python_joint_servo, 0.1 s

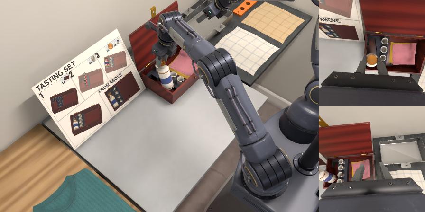R joints -3 26 -3 86 -28 35 13, 629 -257 245, 57 0 -82, 0 -100 0, 45. L joints -26 58 -6 51 -18 70 27, 635 12 178, 17 0 -99, -1 -100 0, 29. Torso joints 496. Base. Camera 23 764 1149, 39 -47 -80, -76 -64 1
right.servo_j([-0.059, 0.450, -0.048, 1.495, -0.489, 0.618, 0.230])
right.gripper.move(0.045)
left.servo_j([-0.448, 1.011, -0.100, 0.890, -0.321, 1.227, 0.466])
left.gripper.move(0.029)
torso.move(0.496)
base.move(0.000, 0.000, 0.000)

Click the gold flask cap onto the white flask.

left.servo_j([-0.435, 1.033, -0.103, 0.913, -0.323, 1.182, 0.468])
left.gripper.move(0.023)
